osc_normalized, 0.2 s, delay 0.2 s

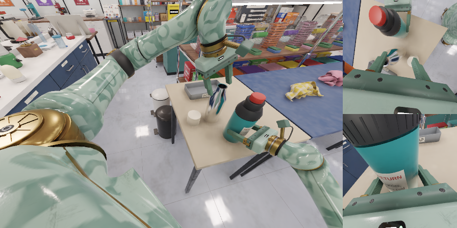R 591 49 65, 25 92 -31, 96 -26 0, 85. L 540 167 247, 27 -28 -92, -86 36 -36, 66. Base. Camera 171 55 468, 51 47 -72, 68 -74 0

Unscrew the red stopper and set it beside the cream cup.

[0.000, 0.000, 0.000, 0.000, 0.000, 0.000, -0.36, 0.105, -0.246, 0.022, 0.187, 0.071, -0.449, -0.21, 0.000, 0.000, 0.000]
